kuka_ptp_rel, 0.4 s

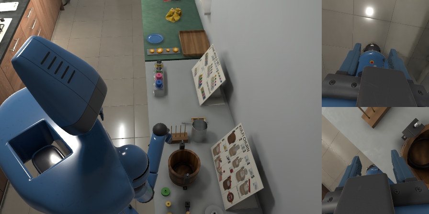R joints -30 10 115 0 -100 18, 491 21 227, 36 21 -91, 23 -96 -13, 63. L joints 50 5 100 0 -100 0, 339 525 95, 6 7 -100, 77 -64 0, 58. Torso joints 744. Base. Camera -186 -652 1587, 46 48 -75, 72 -69 0

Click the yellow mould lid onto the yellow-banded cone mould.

R: PTP_REL {A1 -0.18, A2 0.18, A3 -0.28, A4 -0.14, A5 0.03, A6 0.11}
L: PTP_REL {A1 0.09, A2 0.21, A3 -0.43, A4 0.04, A5 0.13, A6 -0.08}
SET_base({forward -28.6, left -61.9, turn_left 0.01})
